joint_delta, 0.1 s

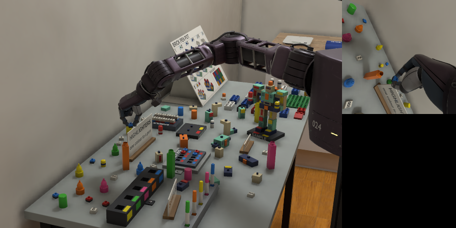R joints 105 91 -115 102 48 -63 46, 418 -534 931, -13 -26 -96, 88 -47 0, 4, tips 13 27 104, 13 48 105, 6 38 53, -8 35 48, -18 34 44. Torso joints 650. Base. Camera 939 886 1519, -40 -85 -35, -91 42 1

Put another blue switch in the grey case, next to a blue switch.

R484582488589439470564496t502515495i502486495m500500500r500500500l501500500 B500500500
